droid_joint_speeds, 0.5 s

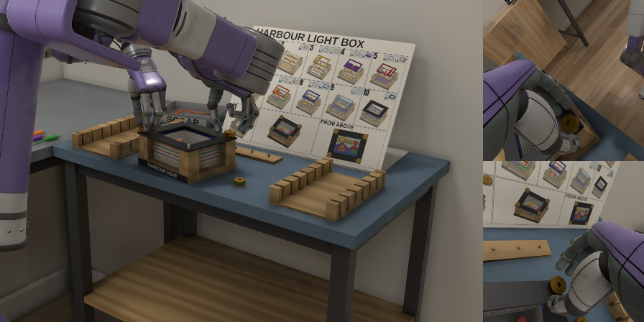R joints 88 8 -80 78 29 -102 105, 564 -8 96, 0 0 -100, 75 -66 0, 36, tips 15 22 124, 24 72 126, 6 72 125, -10 40 66. L joints 70 38 -45 84 92 -92 -78, 471 155 95, 1 0 -100, 35 94 0, 36, tips 15 -21 125, 24 -72 125, 6 -72 125, -10 -40 66. Torso joints 457. Base. Camera -525 -816 503, 77 55 -34, 59 -81 2

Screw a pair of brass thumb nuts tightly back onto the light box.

[0.08, 0.55, -0.15, 0.50, 0.23, 1.08, -1.29, 0.78, 0.000, 0.013, 0.000, 0.001, -0.016, 0.000, 0.001, -0.014, 0.000, 0.000, 0.000, 0.000, -0.49, 0.35, 0.22, 0.80, -0.68, 0.86, 1.81, 0.77, 0.000, -0.014, 0.000, 0.000, 0.017, 0.000, 0.001, 0.014, 0.001, 0.000, 0.000, 0.000, -0.002, 0.000, 0.000, 0.000]
